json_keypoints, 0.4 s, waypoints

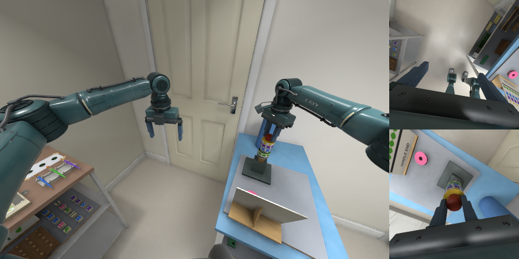R 622 -233 234, -1 -1 -100, 89 45 -1, 31. L 524 201 256, 0 0 -100, 0 -100 0, 110. Base. Camera 117 15 567, 83 14 -55, 16 -99 0
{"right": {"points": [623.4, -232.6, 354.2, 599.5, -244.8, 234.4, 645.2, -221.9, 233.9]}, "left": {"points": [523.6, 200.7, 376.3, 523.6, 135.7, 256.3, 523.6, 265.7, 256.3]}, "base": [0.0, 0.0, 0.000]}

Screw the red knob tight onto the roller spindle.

{"right": {"points": [623.0, -232.9, 354.2, 601.2, -224.3, 234.3, 642.8, -244.2, 234.2]}, "left": {"points": [523.5, 200.6, 376.4, 523.5, 135.6, 256.4, 523.5, 265.6, 256.4]}, "base": [0.2, -0.5, 0.001]}
